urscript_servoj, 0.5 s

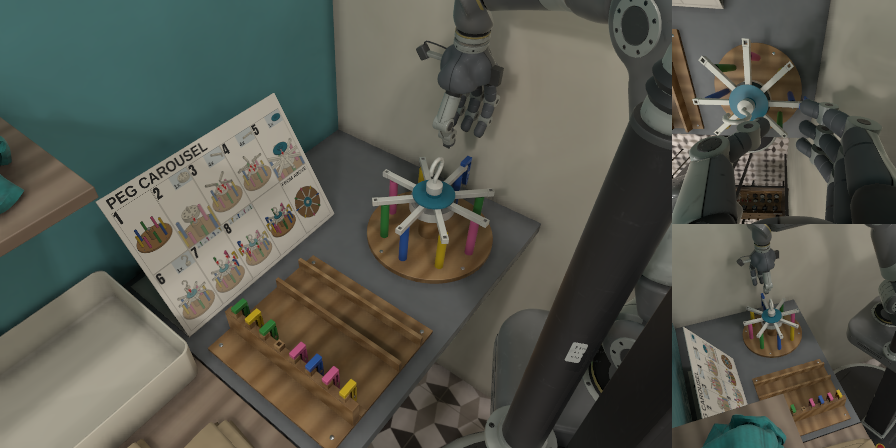R joints -47 17 -16 96 -18 79 34, 503 290 227, 1 0 -100, 89 -45 1, 39, tips 0 -31 176, 30 29 178, 0 31 178, -30 30 178. Torso joints 679. Base. Camera -387 292 847, 68 20 -71, 24 -97 -4
servoj([-0.8126, 0.2963, -0.2801, 1.6741, -0.3100, 1.3842, 0.5877])
rq_move(189)
set_thumb([0.000, -0.031, 0.176])
set_index([0.030, 0.029, 0.178])
set_middle([0.000, 0.031, 0.178])
set_ring([-0.030, 0.030, 0.178])
set_torso([0.679])
set_base([0.000, 0.000, 0.0000])

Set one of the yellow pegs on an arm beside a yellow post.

servoj([-1.0056, 0.2155, -0.1946, 1.7603, -0.3739, 1.3704, 0.8911])
rq_move(191)
set_middle([0.000, 0.030, 0.178])
set_base([0.000, 0.000, 0.0003])
